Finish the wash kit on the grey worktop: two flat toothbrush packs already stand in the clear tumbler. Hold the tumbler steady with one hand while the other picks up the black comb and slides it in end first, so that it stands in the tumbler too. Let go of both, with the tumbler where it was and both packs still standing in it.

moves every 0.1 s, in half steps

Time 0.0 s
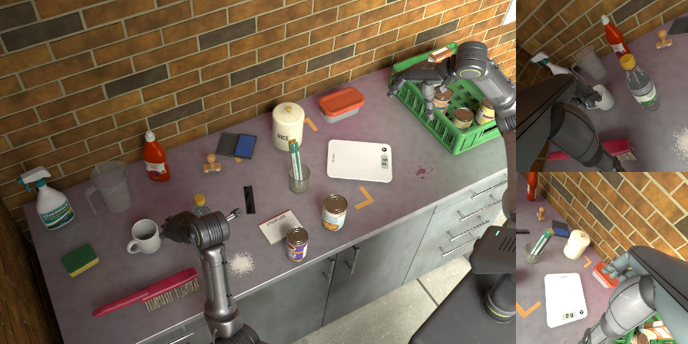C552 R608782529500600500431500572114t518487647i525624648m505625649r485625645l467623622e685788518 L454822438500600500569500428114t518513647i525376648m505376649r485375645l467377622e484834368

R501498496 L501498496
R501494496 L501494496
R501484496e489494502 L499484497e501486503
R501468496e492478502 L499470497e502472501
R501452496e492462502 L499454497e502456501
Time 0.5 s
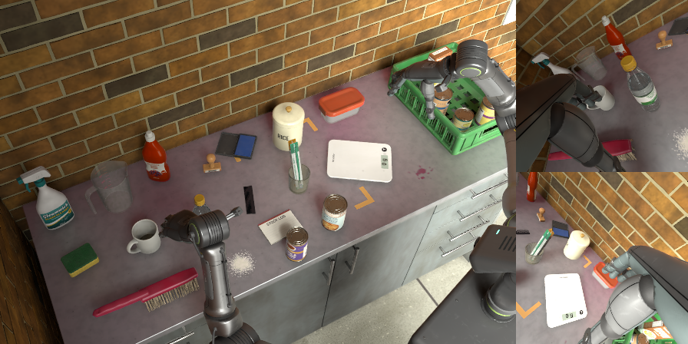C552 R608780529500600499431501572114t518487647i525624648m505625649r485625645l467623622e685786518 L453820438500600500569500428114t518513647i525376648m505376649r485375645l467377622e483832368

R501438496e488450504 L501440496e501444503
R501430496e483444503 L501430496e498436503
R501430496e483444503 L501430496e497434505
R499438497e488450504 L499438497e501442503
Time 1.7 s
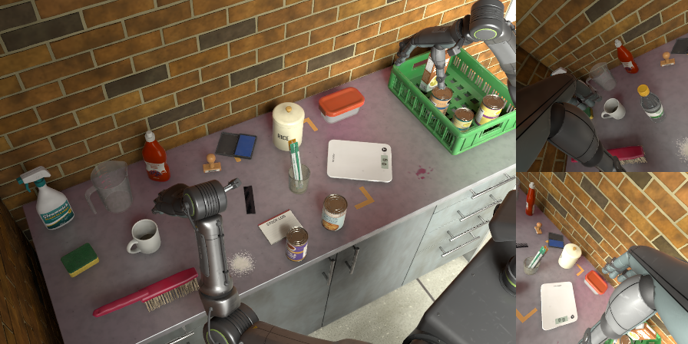C552 R608751529500600499431500572114t518487647i525624648m505625649r485625645l467623622e684758518 L453791438500600500569500428114t518513647i525376648m505376649r485375645l467377622e483803368

R501458496e497462501 L501458496e507456500
R501472496 L501474496
hold
hold
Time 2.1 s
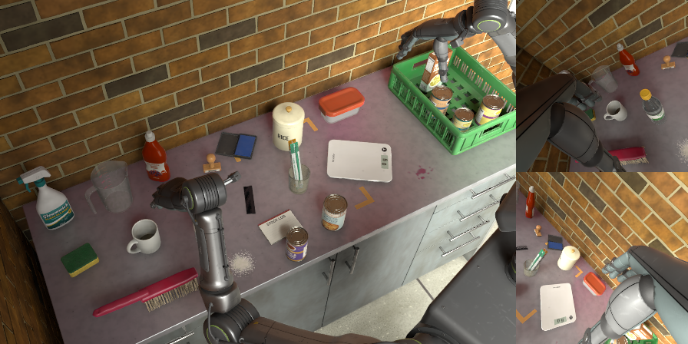C552 R608746529500600499431500572114t518487647i525624648m505625649r485625645l467623622e685752518 L454786438500600500569500428114t518513647i525376648m505376649r485375645l467377622e484798368

L499496497
hold
hold
hold
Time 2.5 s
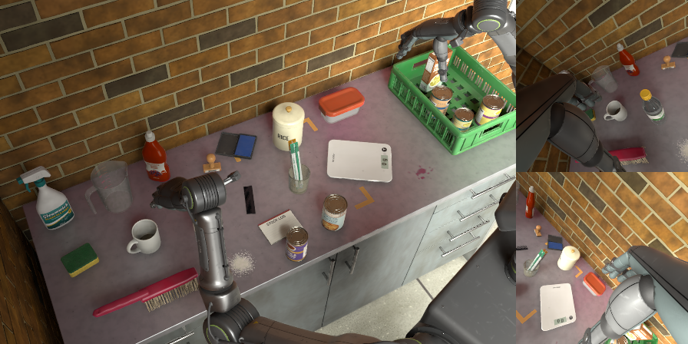C552 R608746529500600499431501572114t518487647i525624648m505625649r485625645l467623622e685752518 L453786438500600500569500428114t518513647i525376648m505376649r485375645l467377622e484798368

hold
Ri501500500r500496501
Ri502500500m501500500r500473498l501485506
Ri502500500m502500500r501433476l505449504
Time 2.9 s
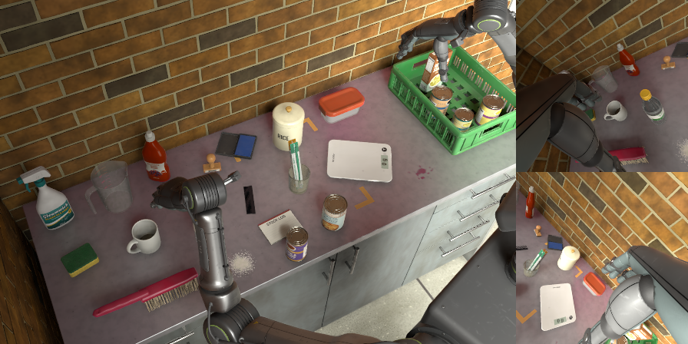C552 R608745529500600499431500572114t518487647i526624649m505625649r485615645l467619625e685752518 L454785438500600500569500428114t518513647i525376648m505376649r485375645l467377622e484798368

Ri502501500m502500500r503432446l509428476
Rm502500500r504459440l506445447
Ri501500500r502490461l503478450
Rl500498476
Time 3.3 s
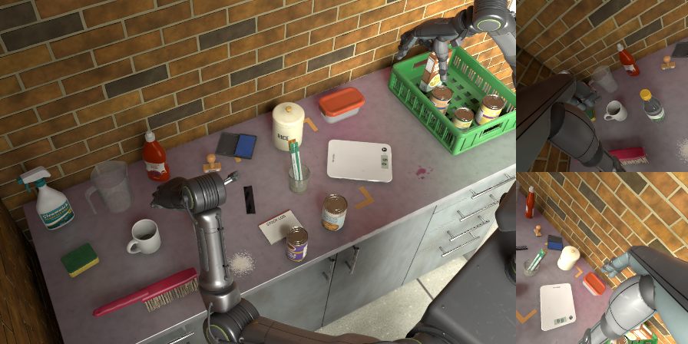C552 R608745529500600499431500572114t518487647i528624649m508625649r488547583l474545580e685752518 L453785438500600500569500428114t518513647i525376648m505376649r485375645l467377622e484798368

Rr500501496l500501492
Rl500501496
Rl500501497 Li501500500r500504501
Li502500500m501500500r500527498l501515506
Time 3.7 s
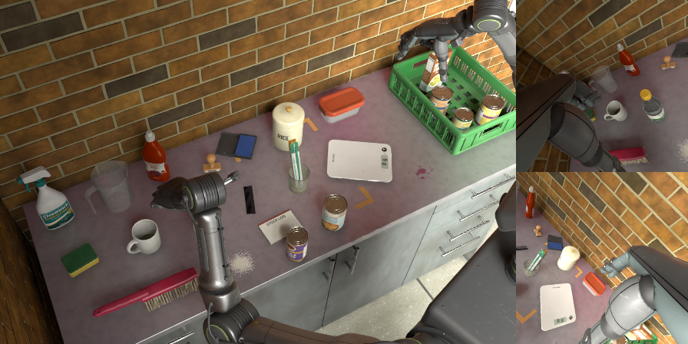C552 R608745529500600499431500572114t518487647i528623649m508625649r488548579l474546571e685752518 L453785438500600500569500428114t518513647i525376648m505376649r485376645l467377622e484798368

Li502500500m502500500r501567476l505551504
Rl501500500 Li502500500m502500500r503568446l509572476
Lm502500500r504541440l506555447
Lr502510461l503522450
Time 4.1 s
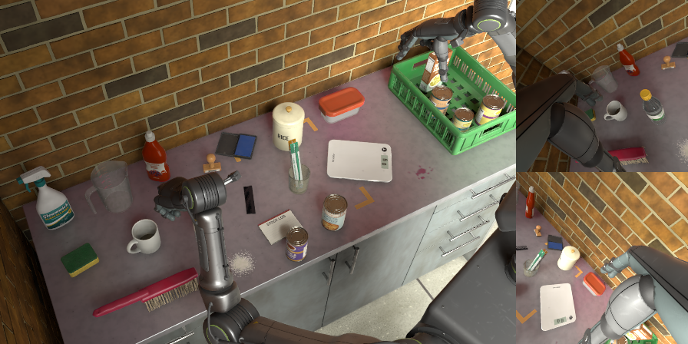C552 R608745529500600499431500572114t518487647i528623649m508625649r488548579l474546571e685752518 L453785438500600500569500428114t518513647i528376649m507376649r487450604l473446612e484798368

Ll500502476
Ll500499492
R498504496 Lr500500499l500499496
R485520497497500505500 Ll500499497
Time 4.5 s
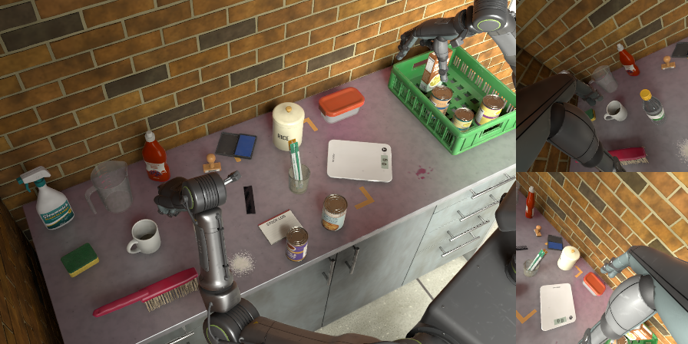C552 R608745529500600499431500572114t518487647i528623649m508625649r488548579l475546571e685752518 L453785438500600500569500428114t518513647i528376649m508376649r488452579l474454573e484798368

R468544500493502510500
R449570504488502514500
R435592507485502519500 Ll501500500
R425606507482504519500
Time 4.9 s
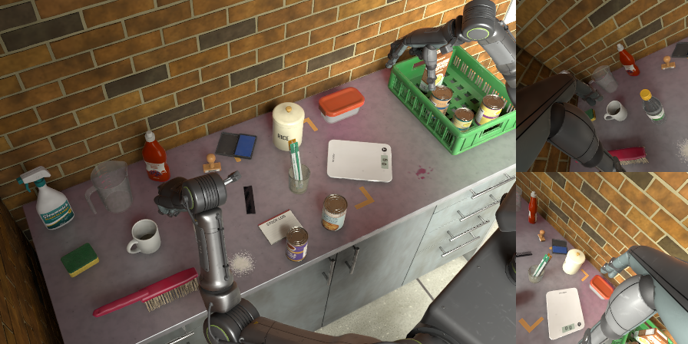C552 R601755529494600494431500573114t518487647i528623649m508625649r488548579l475546571e683762517 L454785438500600500569500428114t518513647i528376649m508376649r488452579l474454571e484798368

R421612506481504521500
R418614507481504524500
R419616508481504524500
R419616508481504524500
